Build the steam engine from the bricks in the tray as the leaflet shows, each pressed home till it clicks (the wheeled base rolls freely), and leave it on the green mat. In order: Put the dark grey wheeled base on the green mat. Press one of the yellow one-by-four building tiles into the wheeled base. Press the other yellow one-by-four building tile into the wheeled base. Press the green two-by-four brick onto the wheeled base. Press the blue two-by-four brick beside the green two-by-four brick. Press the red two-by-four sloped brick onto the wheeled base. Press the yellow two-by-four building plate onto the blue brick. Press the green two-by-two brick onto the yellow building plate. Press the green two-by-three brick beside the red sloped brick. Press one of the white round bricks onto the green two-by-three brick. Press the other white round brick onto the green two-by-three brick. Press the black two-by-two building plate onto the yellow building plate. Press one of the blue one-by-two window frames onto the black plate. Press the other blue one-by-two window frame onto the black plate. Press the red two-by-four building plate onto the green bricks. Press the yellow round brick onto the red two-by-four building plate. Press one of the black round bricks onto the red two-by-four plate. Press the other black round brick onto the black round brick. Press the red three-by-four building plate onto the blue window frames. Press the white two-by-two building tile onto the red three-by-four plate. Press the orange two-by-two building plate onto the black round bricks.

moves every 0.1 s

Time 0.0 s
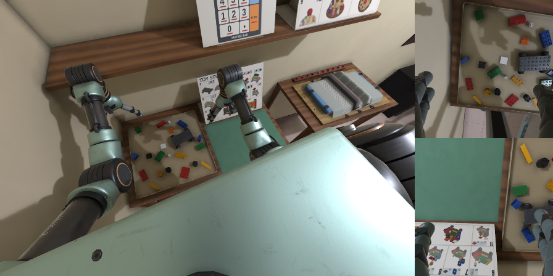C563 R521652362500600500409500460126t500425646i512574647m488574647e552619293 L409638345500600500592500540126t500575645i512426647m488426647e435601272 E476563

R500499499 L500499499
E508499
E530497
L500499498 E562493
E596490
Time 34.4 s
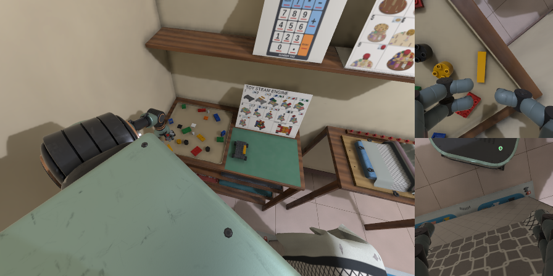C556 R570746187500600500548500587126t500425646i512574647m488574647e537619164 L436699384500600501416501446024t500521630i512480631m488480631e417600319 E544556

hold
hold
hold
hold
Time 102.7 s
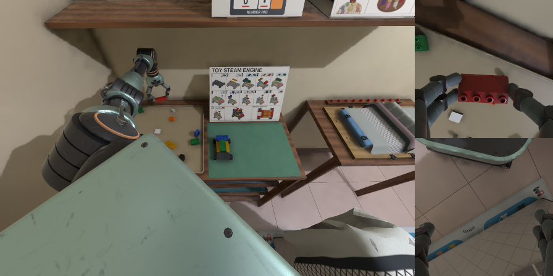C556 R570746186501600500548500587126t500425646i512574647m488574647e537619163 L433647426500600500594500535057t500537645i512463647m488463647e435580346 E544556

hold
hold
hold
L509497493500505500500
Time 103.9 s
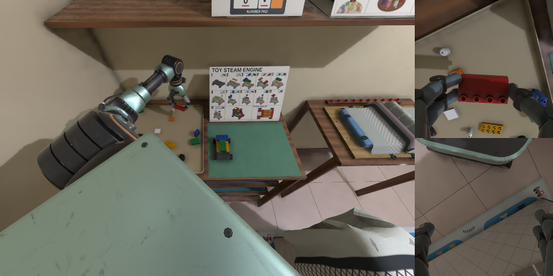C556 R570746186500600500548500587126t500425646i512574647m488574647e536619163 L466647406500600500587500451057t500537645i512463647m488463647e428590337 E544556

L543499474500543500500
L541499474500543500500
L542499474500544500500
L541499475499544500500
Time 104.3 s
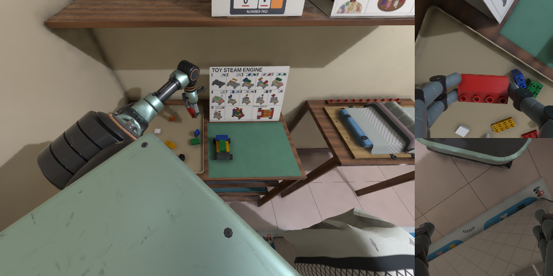C556 R570746186500600500548500587126t500425646i512574647m488574647e536619163 L483647396499600501542501409057t500537645i512463647m488463647e434598333 E544556

L540499476499544500500
L540499476499545499500
L541500475500545499500
L541500474500545500500
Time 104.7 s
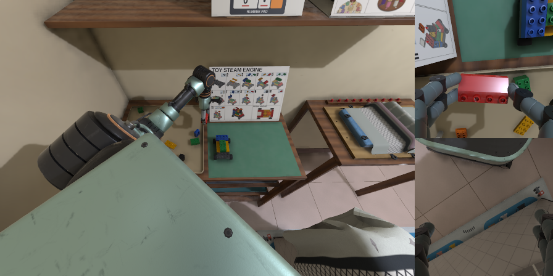C556 R570746186500600500548500587126t500425646i512574647m488574647e536619163 L500647386500600500481500402057t500537645i512463647m488463647e447607329 E544556

L542500474500544500500
L542500474500544500500
L542501474501544499500
L542501474502542499500
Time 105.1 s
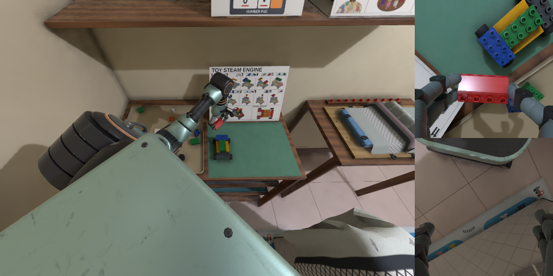C556 R569746186500600500548500587126t500425646i512574647m488574647e536619163 L517648376501600501427501432057t500537645i512463647m488463647e463614322 E544556

L543502473503541499500
L544503472502539499500
L545504472501537500500
L544505473499533502500
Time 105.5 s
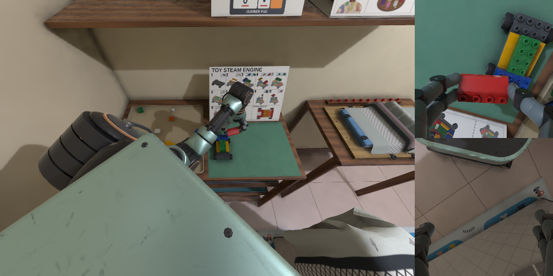C556 R569746186500600500548500587126t500425646i512574647m488574647e536619163 L535649365502600502402503478057t500537645i512463647m488463647e480617311 E544556

L541507475498529503500
L533509480498522502500
L522510486500514500500
L510507493500507500500
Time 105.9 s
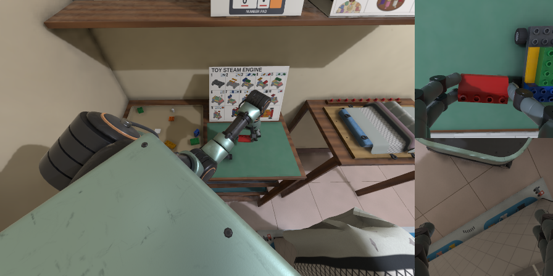C556 R569746186500600500548500587126t500425646i512574647m488574647e536619163 L547654358500600500400500506057t500537645i512463647m488463647e493616304 E544556

L502502497
hold
hold
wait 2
L498500501
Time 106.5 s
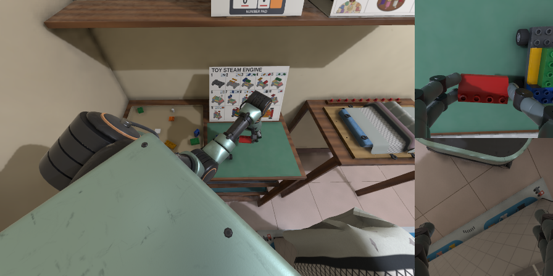C556 R569746186500600500548500587126t500425646i512574647m488574647e536619163 L548654358499600500400499507057t500537645i512463647m488463647e494615303 E544556

hold
hold
hold
B496499502
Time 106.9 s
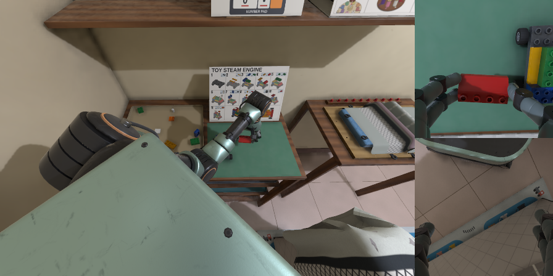C556 R569746186500600500548500587126t500425646i512574647m488574647e536619163 L548654358499600500400500507057t500537645i512463647m488463647e494616303 E544556

B484498509
B467496517
B454494524
B448493527
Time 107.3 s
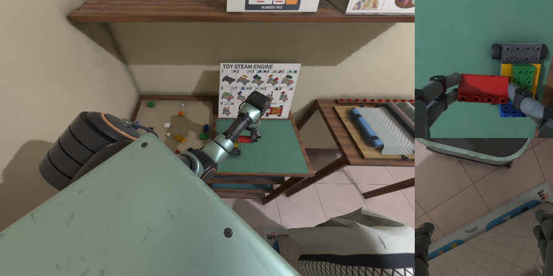C556 R568745185500600500548500587126t500425646i512574647m488574647e536618163 L547654357499600500400499507057t500537645i512463647m488463647e495616304 E544556

B453494525
B465496518
B482498510
hold
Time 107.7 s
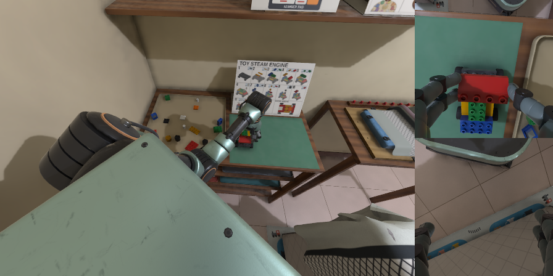C555 R571746187501600500548499587126t500425646i512574647m488574647e538619165 L548653359500600500400500507057t500537645i512463647m488463647e495616306 E544556

hold
hold
hold
hold
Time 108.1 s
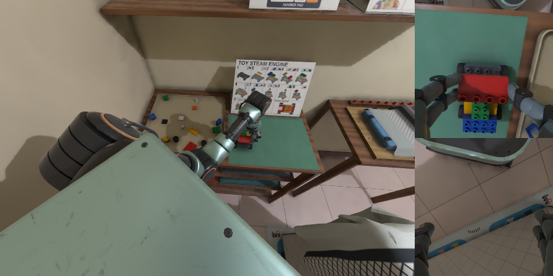C556 R569746186500600500548500587126t500425646i512574647m488574647e536619162 L547654358499600500400499507057t500537645i512463647m488463647e493615303 E544556

hold
hold
hold
hold
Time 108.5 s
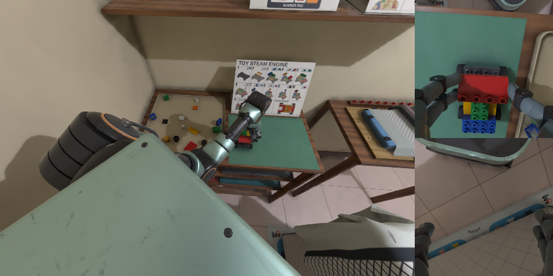C556 R569746186500600500548500587126t500425646i512574647m488574647e536619163 L548654358499600500400499507057t500537645i512463647m488463647e494615303 E544556

hold
L500506498500500499500
L501514498500500498500
L501517499
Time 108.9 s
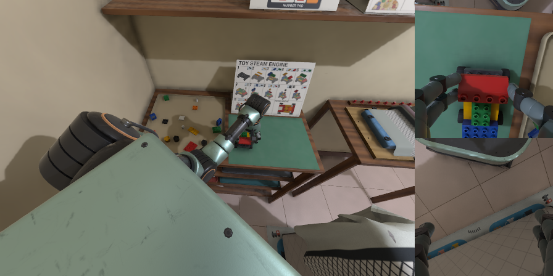C556 R569746186500600500548500587126t500425646i512574647m488574647e536619163 L548658358501600500400501507057t500537645i512463647m488463647e493616303 E544556

L500514500500500499500
L499508499
hold
L499499499
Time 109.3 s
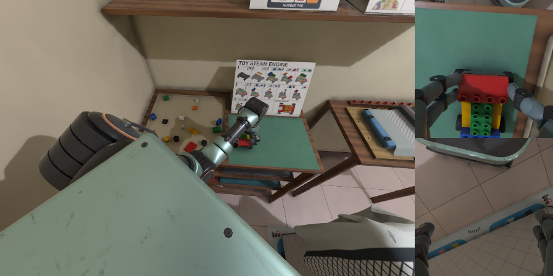C556 R569746186500600500548500587126t500425646i512574647m488574647e536619163 L548661358501600500400501507057t500537645i512463647m488463647e492617302 E544556

hold
hold
L500500501
hold
L499501501
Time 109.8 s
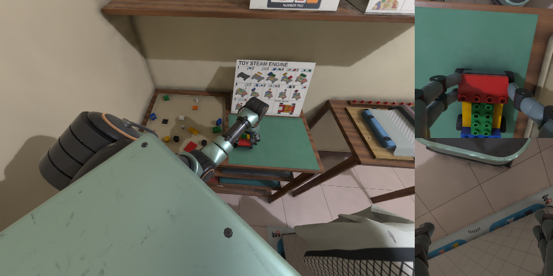C556 R569746186500600500548500587126t500425646i512574647m488574647e536619163 L548661358501600500400501507057t500537645i512463647m488463647e492616303 E544556

L499503500
L499504500
L499503500
L499504500
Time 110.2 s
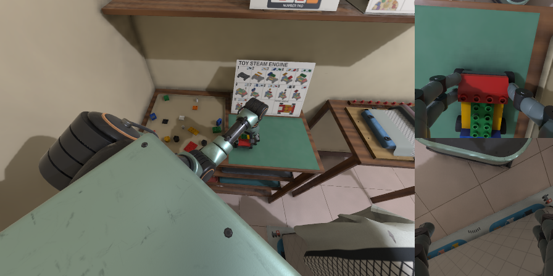C556 R569746186500600500548500587126t500425646i512574647m488574647e536619163 L549662359502600500400502507057t500537645i512463647m488463647e492616303 E544556

L499505500
L499507499
L499508499499500500500
L499509499
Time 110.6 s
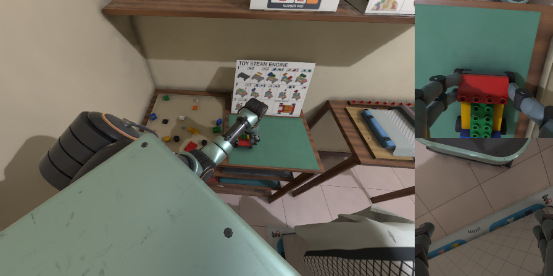C556 R570746187500600500548500587126t500425646i512574647m488574647e536619164 L549663359502600500400502507057t500537645i512463647m488463646e493616304 E544556

L499511499
L499512498
L499514498
L499515498
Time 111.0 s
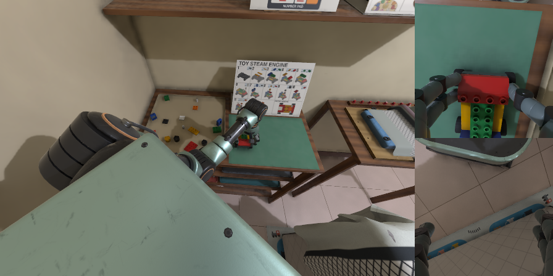C556 R570746187500600500548500587126t500425646i512574647m488574647e537619164 L549663359502600500400502507057t500537645i512463646m488463646e493616304 E544556

L499515499
L499514499
hold
hold
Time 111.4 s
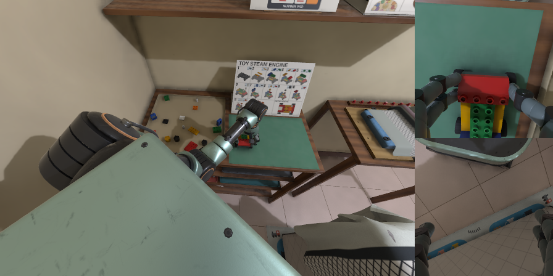C556 R570746187501600500548500587126t500425646i512574647m488574647e537619164 L549664360502600500400502507057t500537644i512463646m488463646e493616305 E544556

L499506499499500500500t500485497i500512498m500512498
L499499499500500500500t500500501i500500501m500500501
L499498500t500501500i500499500m500499500
Lt500502500i500498500m500498500
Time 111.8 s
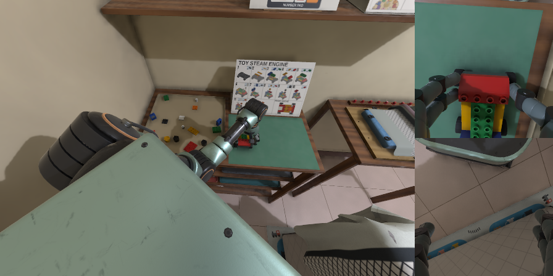C556 R569745186500600500548500587126t500425646i512574647m488574647e536619163 L548663359502600500400502507062t500540645i512461647m488461647e492617302 E544556

Lt500503500i500497500m500497500
L499497499t500505500i500495500m500495500
L499492499
L499486500
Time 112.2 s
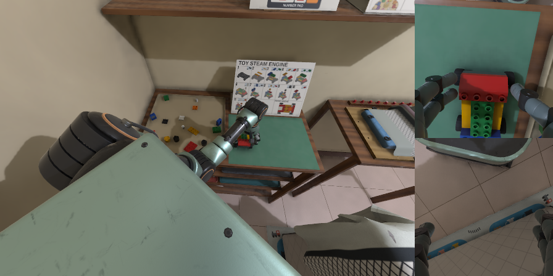C556 R569746186500600500548500587126t500425646i512574647m488574647e536619163 L548661359502600500400502507071t500544645i512457647m488457647e492617303 E544556

L499482500t500501501
L499482500
L500489499
L500495499
